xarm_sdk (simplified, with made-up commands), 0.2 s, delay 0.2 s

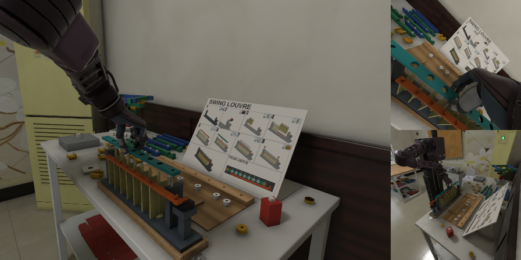R 391 -238 946, 0 0 -100, 100 0 0, 17, tips 12 24 104, 21 53 106, 5 53 105, -8 35 48, -18 35 43. Base. Camera 107 -790 1143, 66 71 -23, 74 -68 2
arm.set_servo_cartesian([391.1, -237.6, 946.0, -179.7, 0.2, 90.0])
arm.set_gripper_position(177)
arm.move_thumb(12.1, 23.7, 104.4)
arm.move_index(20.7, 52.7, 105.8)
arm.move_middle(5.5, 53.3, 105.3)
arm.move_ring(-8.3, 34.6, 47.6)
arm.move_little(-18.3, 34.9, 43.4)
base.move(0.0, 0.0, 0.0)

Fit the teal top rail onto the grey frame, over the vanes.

arm.set_servo_cartesian([392.3, -237.7, 938.2, -182.6, 0.8, 88.3])
arm.set_gripper_position(22)
arm.move_thumb(14.4, 43.0, 97.9)
arm.move_index(18.8, 42.6, 102.5)
arm.move_middle(4.7, 44.6, 102.3)
arm.move_ring(-8.4, 34.7, 47.4)
arm.move_little(-17.8, 34.2, 43.9)
base.move(0.1, 0.0, 0.0)
